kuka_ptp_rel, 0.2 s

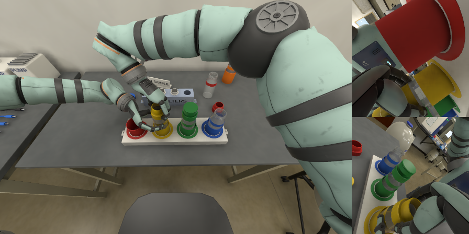R joints 126 11 -95 64 -104 147 -37, 413 57 142, -1 0 -100, -62 -78 0, 42, tips 12 12 105, 18 66 105, 3 66 105. L joints 95 66 -100 104 -20 73 -34, 409 58 93, 10 -95 -29, 99 10 0, 41, tips 13 -10 105, 18 -64 105, 4 -64 105. Torso joints 191. Base. Head 0 43. Camera 174 3 440, 59 0 -81, 0 -100 0

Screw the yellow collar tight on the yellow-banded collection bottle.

R: PTP_REL {A1 -8.41, A2 3.56, A3 10.36, A4 -0.33, A5 3.20, A6 -3.65, A7 28.39}
R: GRIP(27.2)
L: PTP_REL {A1 -0.05, A2 0.04, A3 -0.02, A4 0.10, A5 0.00, A6 -0.08, A7 -0.03}
L: GRIP(26.3)
